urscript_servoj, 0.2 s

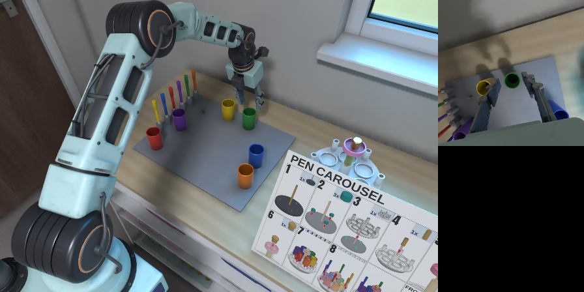R joints -16 55 -16 70 16 42 -2, 719 74 122, 26 -1 -97, 0 -100 1, 58. Torso joints 340. Base. Camera -7 -331 822, 53 40 -74, 57 -82 -4
servoj([-0.2840, 0.9601, -0.2857, 1.2222, 0.2796, 0.7327, -0.0396])
rq_move(148)
set_torso([0.340])
set_base([0.000, 0.000, 0.0000])

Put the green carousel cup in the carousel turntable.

servoj([-0.2880, 1.0022, -0.2952, 1.2187, 0.3119, 0.6992, -0.0632])
rq_move(146)
set_torso([0.341])
